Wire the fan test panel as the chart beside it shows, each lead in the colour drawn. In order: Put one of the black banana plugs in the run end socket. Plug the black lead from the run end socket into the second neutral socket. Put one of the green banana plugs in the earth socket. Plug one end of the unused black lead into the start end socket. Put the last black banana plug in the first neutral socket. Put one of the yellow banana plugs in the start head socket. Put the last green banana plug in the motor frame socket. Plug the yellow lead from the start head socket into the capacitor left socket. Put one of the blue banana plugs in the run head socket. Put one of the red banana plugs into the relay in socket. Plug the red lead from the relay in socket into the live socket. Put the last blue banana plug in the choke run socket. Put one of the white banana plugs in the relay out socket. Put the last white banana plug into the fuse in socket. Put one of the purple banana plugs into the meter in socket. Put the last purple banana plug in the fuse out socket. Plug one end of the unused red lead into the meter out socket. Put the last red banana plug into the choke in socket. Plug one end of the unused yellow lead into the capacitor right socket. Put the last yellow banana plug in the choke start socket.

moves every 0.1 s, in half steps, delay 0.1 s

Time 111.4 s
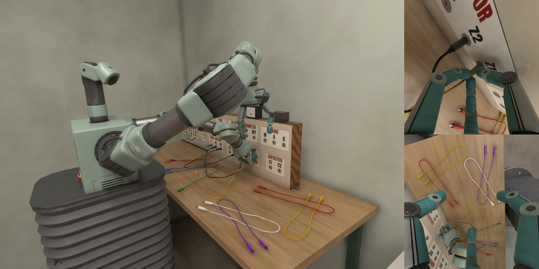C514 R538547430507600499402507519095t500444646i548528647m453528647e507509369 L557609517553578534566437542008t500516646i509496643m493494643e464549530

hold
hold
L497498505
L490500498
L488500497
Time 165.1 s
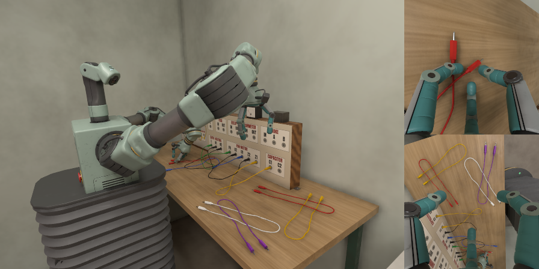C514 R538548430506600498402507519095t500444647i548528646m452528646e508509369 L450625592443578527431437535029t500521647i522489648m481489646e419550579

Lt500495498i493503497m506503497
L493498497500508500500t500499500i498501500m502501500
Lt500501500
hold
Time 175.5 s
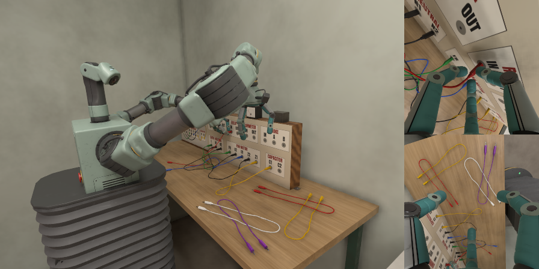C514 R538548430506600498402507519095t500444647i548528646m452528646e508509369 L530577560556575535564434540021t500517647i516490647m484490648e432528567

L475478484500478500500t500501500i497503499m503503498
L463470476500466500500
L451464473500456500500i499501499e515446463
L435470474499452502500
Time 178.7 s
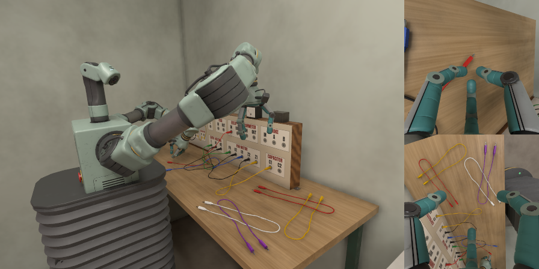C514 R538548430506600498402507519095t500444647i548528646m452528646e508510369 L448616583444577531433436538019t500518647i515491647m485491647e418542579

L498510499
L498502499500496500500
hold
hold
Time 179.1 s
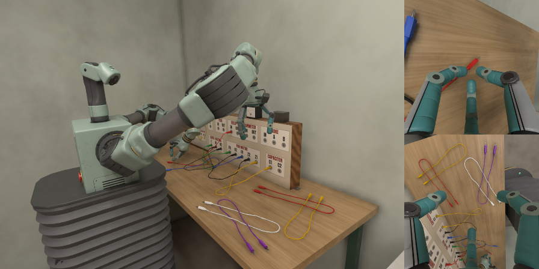C514 R538548430506600498402507519095t500444647i548528646m452528646e508509369 L448619582441577525429436530019t500518647i515491647m485491647e418546579

L482512509499500497500
L468524516499498497500
L466534515499498497500
L478534509
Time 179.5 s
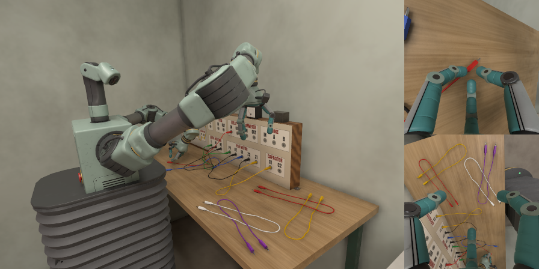C514 R538548430506600498402507519095t500444647i548528646m452528646e508509369 L446621584442578524428437530019t500518647i515491647m485491647e416547580

L490534502
L496532500
L498522499
hold
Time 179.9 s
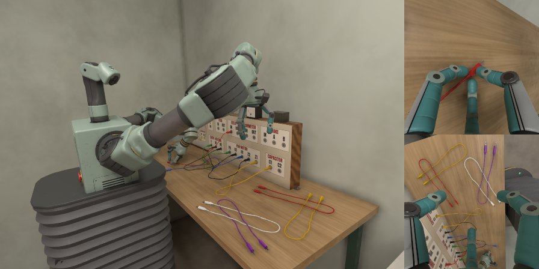C514 R538548430506600498402507519095t500444647i548528646m452528646e508509369 L444626585442578524428437530017t500518647i515495645m485495645e415551581

Li500495502
Li501494502m499494502
Li501493503
Li502492503m499493503
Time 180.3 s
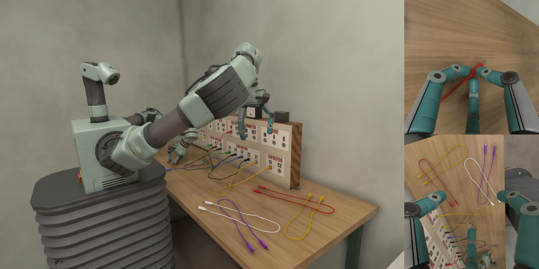C514 R538548430506600498402507519095t500444647i548528646m452528646e508510369 L445627584442578524428437530016t500518647i514497645m485497645e415551581

Li481506490m519506490
Li481506489m520506489
Li485506491m515505491
Lt500499500i490501495m510500495
Li490500495
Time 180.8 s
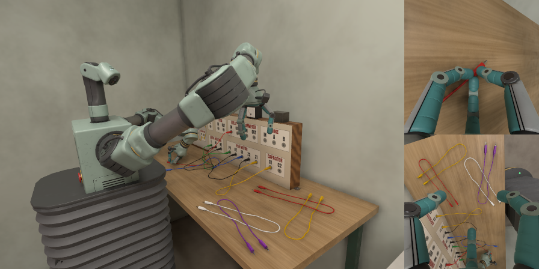C514 R538548431506600498402507519095t500444647i548528646m452528646e508510369 L444628585442578524428437530007t500519647i508500641m492500641e415552581

Li490500496m509500496
Li491500496m509500496
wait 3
L496494500
L496488500500502500500
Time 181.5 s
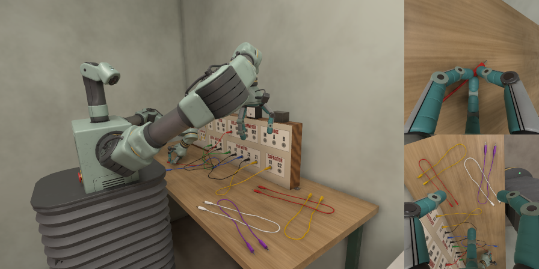C514 R538548430506600498402507519095t500444647i548528646m452528646e508509369 L444628585442578524428437530007t500518647i508500642m492500642e415552581

L496478498501510498500
L496466498501522498500i489502494m512502494
L497454496501534498500i487503492m513503492
L497444496500544500500i486504491m514504491
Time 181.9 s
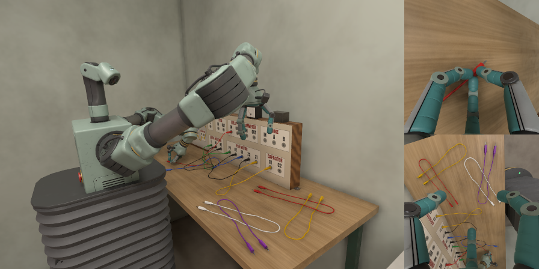C514 R538548431506600498402507519095t500444647i548528646m452528646e508509369 L444625585444578527429438533006t500518647i508499642m492499642e414550581

L499436497500548500500i485504491
L503430499500550500500m514503492
L510430502500550500500
L522432506500550500500
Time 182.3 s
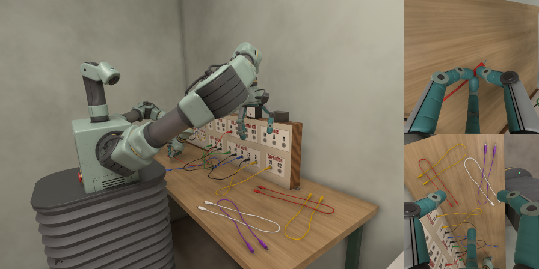C514 R538548430506600498402507519095t500444647i548528646m452528646e508509369 L444616585453578540440438550006t500518647i508500642m492500642e411541581

L532436508500550500500
L537438511500550500500
L541442512500550500500
L542444513500550500500
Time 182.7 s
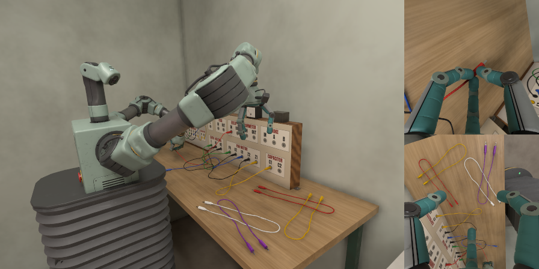C514 R538548430506600498402507519095t500444647i548528646m452528646e508509369 L449605586466578552456438565006t500518647i508500642m492500642e409532580

L544444514498550499500
L544444514498550499500
L544446514500550500500
L544448514500550500500
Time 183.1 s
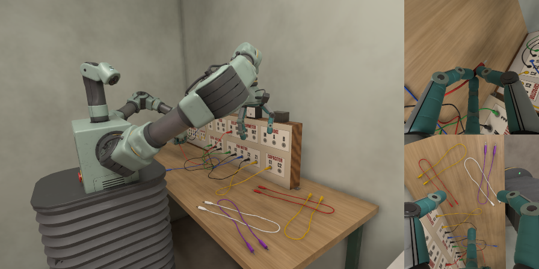C514 R538548430506600498402507519095t500444647i548528646m452528646e508509369 L457597589482579559477439575006t500518647i508500642m492500642e406526579

L546448515500550500500
L546446515501550498500
L545448517501550498500
L545446517501550498500
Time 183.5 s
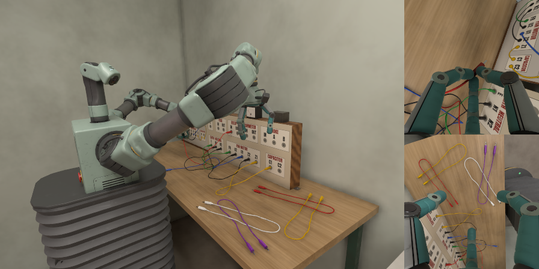C514 R538548430506600498402507519095t500444647i548528646m452528646e508509369 L466588592499579561499439579006t500518647i508500642m492500642e402522579

L547448518500550500500
L547448518500550500500
L549450518498550499500
L551454519498550499500
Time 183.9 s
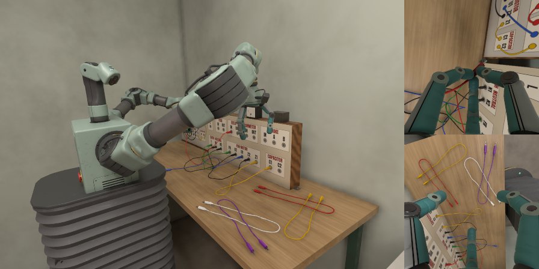C514 R538548430506600498402507519095t500444647i548528646m452528646e508509369 L474580594517579559521439576006t500518647i508500642m492500642e398521580

L552458520500550500500
L553464523500550500500
L556480526501552498500
L554496530501552498500
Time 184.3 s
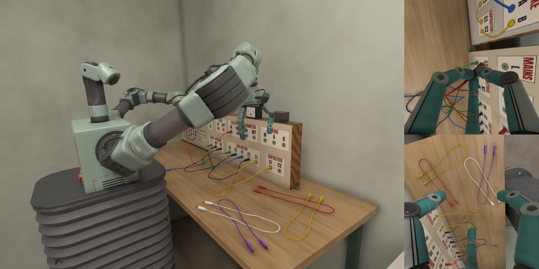C514 R538548430506600498402507519095t500444647i548528646m452528646e508509369 L484573598532580551542439568006t500518647i508500642m492500642e395522581

L546512528501550498500
L535518523500550500500
L523520517500544500500
L516514514501538498500
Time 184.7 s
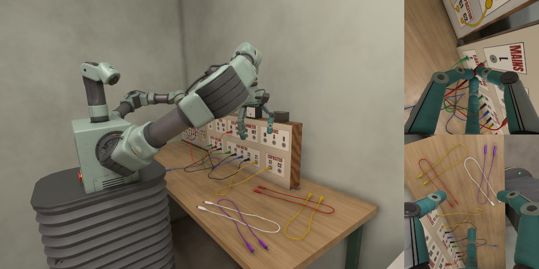C514 R538548431506600498402507519095t500444647i548528646m452528646e508510369 L492575602545580540560440553006t500518647i508500642m492500642e395527583

L507510508501526498500
hold
hold
hold
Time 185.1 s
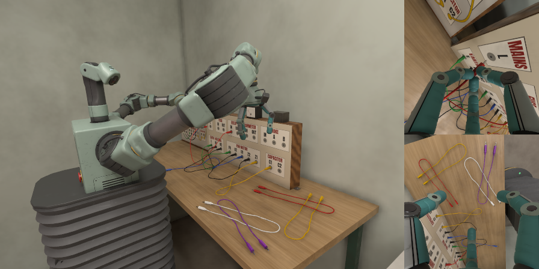C514 R538548431506600498402507519095t500444647i548528646m452528646e508509369 L495577604552579532568439542006t500518647i508500642m492500642e393531584

L499496497
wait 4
L499496497
hold
hold
hold
L504502502502500496500
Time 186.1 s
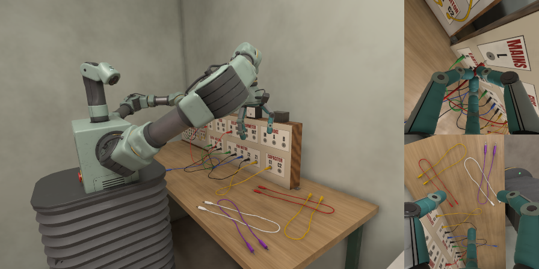C514 R538548430506600498402507519095t500444647i548528646m452528646e508509369 L495577603552579531568439541006t500518647i508500642m492500642e393531584

L509506504504500491500
L513508506
L512504508503498495500
L512498508
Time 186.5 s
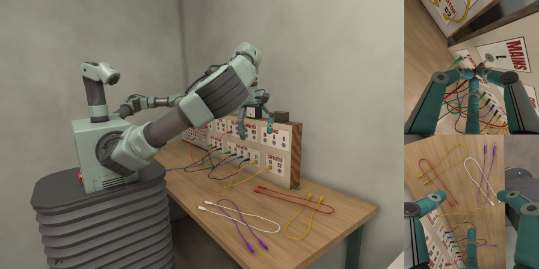C514 R538548431506600498402507519095t500444647i548528646m452528646e508509369 L497578604555577533566436540006t500518647i508500642m492500642e393532584

L513496506
L513496506
L513496506
L514494509
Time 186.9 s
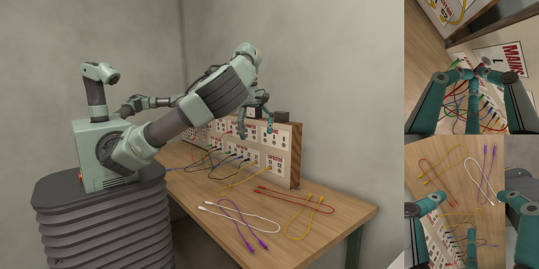C514 R538548430506600498402507519095t500444647i548528646m452528646e508509369 L499578606555577533565436541006t500518647i508500642m492500642e396532584

L517492510e523494493
L519494511
L519492511
L518492513
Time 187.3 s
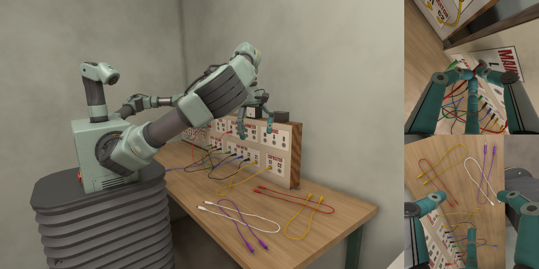C514 R538547430507600498402507519095t500444647i548528646m452528646e508510369 L501577607555577533565436541006t500517647i508498642m492498642e398532583

L517494510
Li485507490m514507491
hold
Li485510489
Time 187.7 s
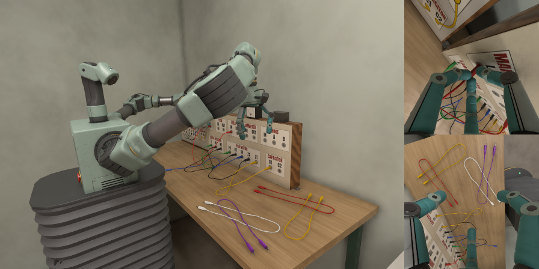C514 R537547430507600498402507519095t500444647i548528646m452528646e508510370 L502577608554577533565437541008t500517647i508495643m492495643e400531583

Li485508490m514508491
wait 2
L498500499
L489502495
L487502494
hold
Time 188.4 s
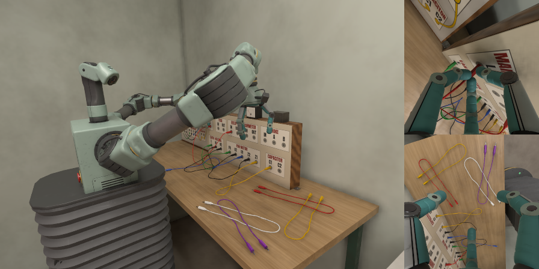C514 R538548430506600498402507519095t500444647i548528646m452528646e508510370 L502577607555577533565436541007t500517647i508496643m492496643e400531583

hold
hold
hold
hold
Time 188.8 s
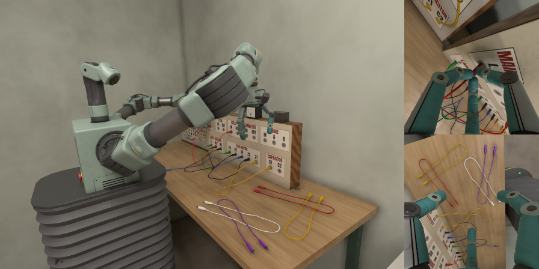C514 R538548431506600498402507519095t500444647i548528646m452528646e508509369 L501577607555577533565436540006t500517647i508499642m492499642e398532583

Li509491505m492491505
L495492497i510489506m490489506
L492492494i512488506m489488506
L486488491i505495502m495495502
L476478484i500501500m500501500
